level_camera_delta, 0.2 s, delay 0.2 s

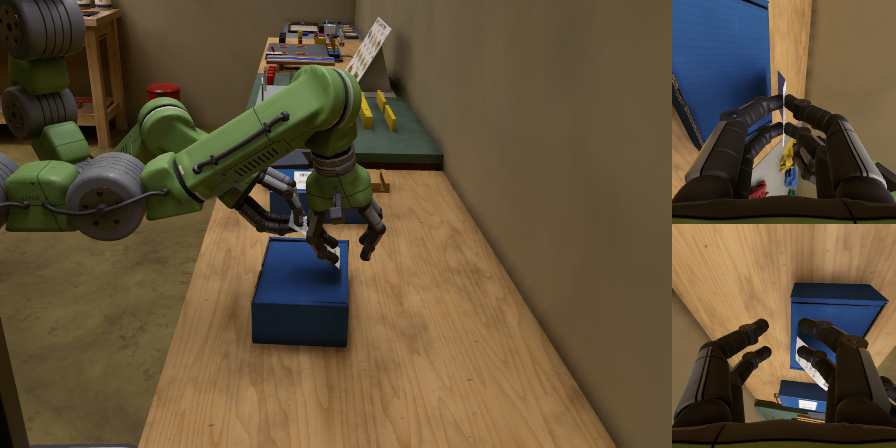R 36 420 830, 17 96 24, -98 17 3, 32, tips 18 -24 147, 18 23 146, -18 24 146, -18 -24 147. L -52 420 926, 81 59 -2, 59 -81 -1, 0, tips 19 5 146, 18 -5 146, -18 -5 146, -18 6 145. Base. Camera 603, 2 42 91, 100 -4 0

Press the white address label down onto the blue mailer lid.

R501501498500500500501t500500500i500500500m500500500r500500500 L501501498500500500500t500483491i500524486m500522487r500478487 B500500500
